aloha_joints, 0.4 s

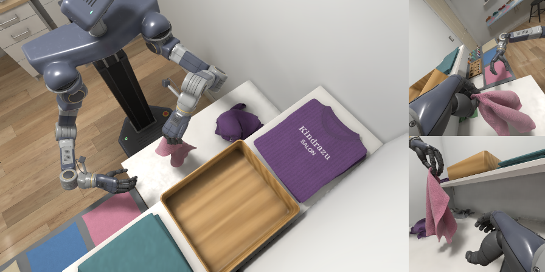R joints 87 33 -68 96 100 -74 -19, 450 -221 202, 2 80 -61, 90 25 35, 60, tips 15 9 124, 21 84 125, 4 84 125, -12 84 122, -27 86 109. L joints 17 82 -39 83 82 -97 -13, 492 11 405, 3 -8 -100, -31 95 -9, 0, tips 12 -50 120, 23 -58 127, 0 -54 126, -12 -48 121, -28 -50 109. Torso joints 571. Base. Camera 848 -98 1286, -30 22 -93, 59 81 0
[0.295, 1.432, -0.687, 1.448, 1.430, -1.698, -0.223, 0.00, 0.012, -0.050, 0.120, 0.023, -0.058, 0.127, 0.000, -0.054, 0.126, -0.012, -0.048, 0.121, -0.028, -0.050, 0.109, 1.519, 0.580, -1.184, 1.667, 1.739, -1.288, -0.338, 0.62, 0.015, 0.009, 0.124, 0.021, 0.084, 0.125, 0.004, 0.084, 0.125, -0.012, 0.084, 0.122, -0.027, 0.086, 0.109, 0.571, 0.000, 0.000, 0.000]

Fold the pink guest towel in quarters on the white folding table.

[0.249, 1.486, -0.652, 1.324, 1.535, -1.776, -0.420, 0.00, 0.021, -0.080, 0.100, 0.019, -0.030, 0.113, 0.004, -0.040, 0.119, -0.012, -0.048, 0.121, -0.028, -0.050, 0.109, 1.553, 0.521, -1.185, 1.652, 1.769, -1.299, -0.258, 0.54, 0.015, 0.017, 0.124, 0.021, 0.079, 0.125, 0.004, 0.081, 0.125, -0.013, 0.084, 0.122, -0.027, 0.085, 0.109, 0.571, 0.000, 0.000, 0.000]
